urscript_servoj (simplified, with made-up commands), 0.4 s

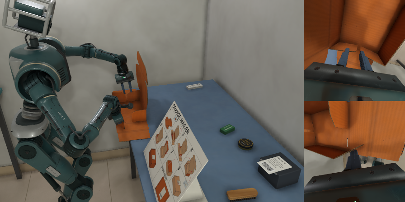R joints 34 46 -55 122 60 -69 49, 382 -90 836, 18 49 -85, 23 -87 -44, 0. L joints 66 49 -75 105 68 -85 -36, 471 217 862, 14 -1 -99, -99 0 -14, 32. Torso joints 380. Base. Camera 299 -1402 1649, 17 87 -47, 98 -21 -2
right: servoj([0.5986, 0.8094, -0.9539, 2.1253, 1.0448, -1.1980, 0.8632])
right: rq_move(255)
left: servoj([1.1466, 0.8513, -1.3090, 1.8252, 1.1834, -1.4914, -0.6262])
left: rq_move(181)
set_torso([0.380])
set_base([0.000, 0.000, 0.0000])

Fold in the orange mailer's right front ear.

right: servoj([0.7835, 0.5685, -1.0138, 1.8785, 1.0906, -1.4187, 0.9037])
left: servoj([1.1282, 0.8421, -1.3241, 1.7901, 1.1775, -1.4747, -0.6445])
left: rq_move(176)
set_torso([0.379])
set_base([0.000, 0.000, 0.0001])
